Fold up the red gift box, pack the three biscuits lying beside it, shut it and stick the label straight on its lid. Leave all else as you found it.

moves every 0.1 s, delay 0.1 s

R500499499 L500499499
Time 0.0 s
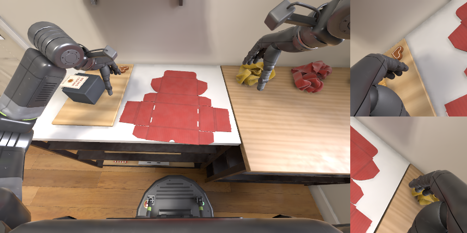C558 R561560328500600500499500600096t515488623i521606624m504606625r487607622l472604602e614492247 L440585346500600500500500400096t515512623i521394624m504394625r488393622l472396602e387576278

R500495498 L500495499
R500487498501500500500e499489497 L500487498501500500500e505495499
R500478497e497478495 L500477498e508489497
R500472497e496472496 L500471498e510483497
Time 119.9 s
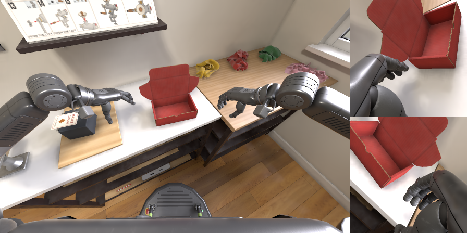C553 R555596330493599508438489578040t515520625i521574626m504574626r488575622l473577609e634562259 L447596329507599508439510421096t516512623i521394624m504394625r487394621l473398603e373575258

hold
hold
hold
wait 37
L487506515
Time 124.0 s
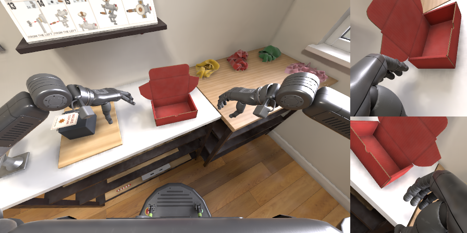C553 R555596330493599508438489578040t515520625i521574626m504574626r488575622l473577609e634562259 L447596329507599508439510421096t516512623i521394624m504394625r487394621l472397603e373575258

L474514529
L468518536
L467518537
L467517537
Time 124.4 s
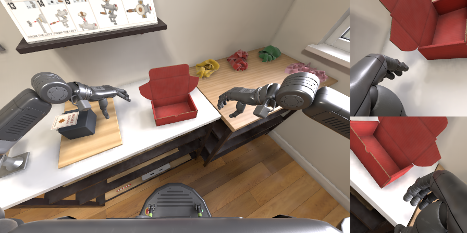C553 R555596330493599508438489578040t515520625i521574626m504574626r488575622l473577609e634562259 L437602341507599507439510421096t516512623i521394624m504394625r487394621l473397603e373576258

L467516536
L466515535500503501500
L465513535499506502500
L464512536498510504500
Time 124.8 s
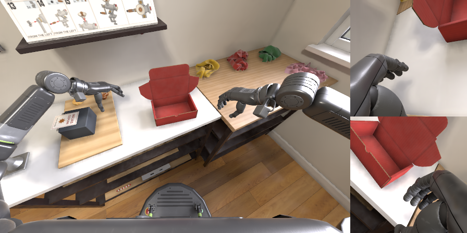C553 R555596330493599508438489578040t515520625i521574626m504574626r488575622l473577609e634562259 L421610357506600506436509424096t516512623i521394624m504394625r487394621l473397603e378580266

L463510536497514505500
L461509530497516505500
L460508521497514504500
L457506503498509503500
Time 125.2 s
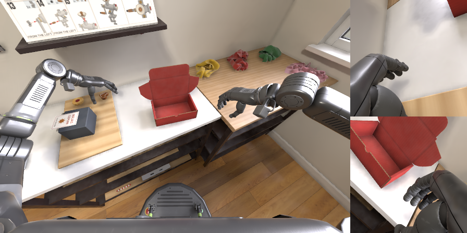C553 R555596330493599508438489578040t515520625i521574626m504574626r488575622l473577609e634562259 L407613369502600501423502437096t516512623i521394624m504394625r487394621l473397603e385579278

L455504486
L455503472
L458502466
L460501464
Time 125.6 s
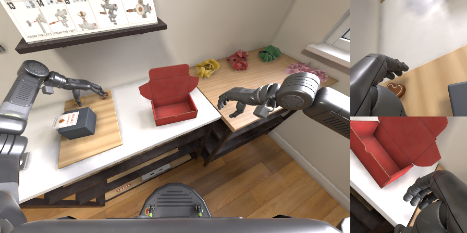C553 R555596329493599508438489578040t515520625i521574626m504574626r488575622l473577609e634562259 L389616363500600500419500441096t516512623i521394624m504394625r487394621l473397603e384576279

L464500468
L477500479
hold
L500499499
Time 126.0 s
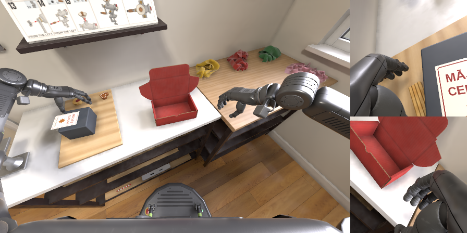C553 R555596330493599508438489578040t515520625i521574626m504574626r488575622l473577609e634562259 L377616352500600500419500441096t516512623i521394624m504394625r487394621l473397603e377575268

hold
hold
hold
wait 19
L498510499501502500500
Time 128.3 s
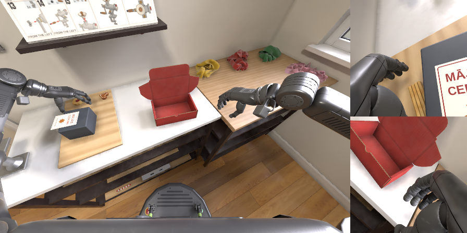C553 R555596330493599508438489578040t515520625i521574626m504574626r488575622l473577609e634562259 L377616352500600500419500441096t516512623i521394624m504394625r487394621l473397603e377575268

L496521498501504500500
L497524498500503500500
L499517500t499496502i500502501m500503500r500504500l500502501
L500512500i500504501m500504500
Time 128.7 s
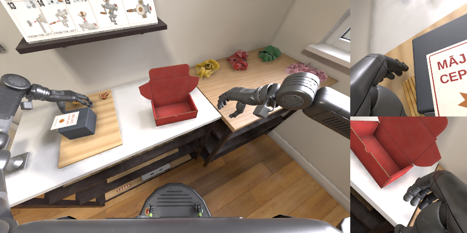C553 R555596330493599508438489578040t515520625i521574626m504574626r488575622l473577609e634562259 L376624352500600500417500444096t516512623i521394624m504394625r487394621l473397603e379578269

L501507499
hold
hold
hold
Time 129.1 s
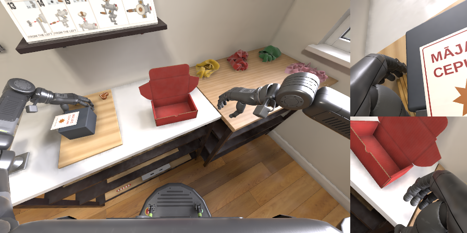C553 R555596330493599508438489578040t515520625i521574626m504574626r488575622l473577609e634562259 L376627352500600500417500444095t515508624i521398625m504398625r487398621l473401605e379579269

Lt500495500i500506500m500505500r500506500l499505502
hold
Lt500496500i500505500m500506500r500506500l499505502
Lt500501500i500499500m500506500r500506500l499506501
Lr500506500l499505501
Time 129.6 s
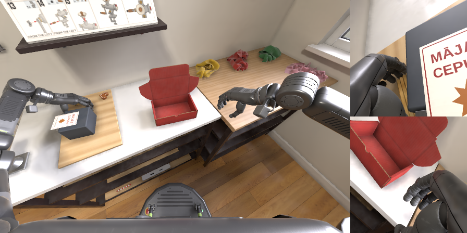C553 R555596330493599508438489578040t515520625i521574626m504574626r488575622l473577609e634562259 L376627352500600500417500444088t515505624i521402625m504401625r487404621l473409609e379579269

Lt500499500i500501500m500501500r500503500l500501500
Lt500492502i500505501l499492497
Lt500487502i500507501m500502501
L500499500t500485502i500507501m500504501
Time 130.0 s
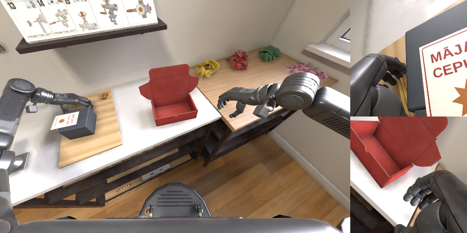C553 R555596330493599508438489578040t515520625i521574626m504574626r488575622l473577609e634562259 L376627352500600500417500444088t515505624i521403625m504402625r487408621l474416610e379579269

Lt500487501i500507501
Li500508501
Lt500489501m500505500
L500498500
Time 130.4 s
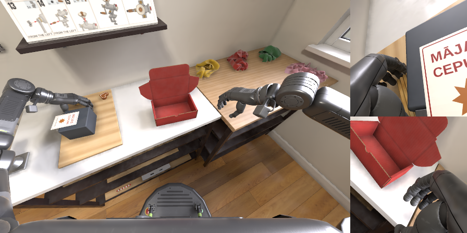C553 R555596330493599508438489578040t515520625i521574626m504574626r488575622l473577609e634562259 L376627352500600500417500444085t515502625i521403625m504402625r487408621l473411609e379579270

L500495500
L501489499
L501484499e496492498
L500479499e495490499
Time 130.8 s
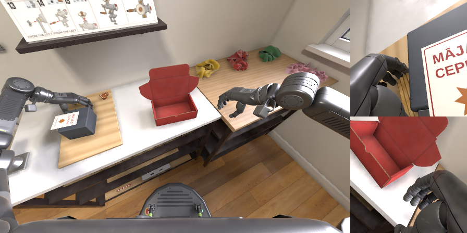C553 R555596330493599508438489578040t515520625i521574626m504574626r488575622l473577609e634562259 L376624352500600500417500444085t515503625i521403625m504402625r487408621l473411609e379577269

L500476499
L501479500
L501488500
hold
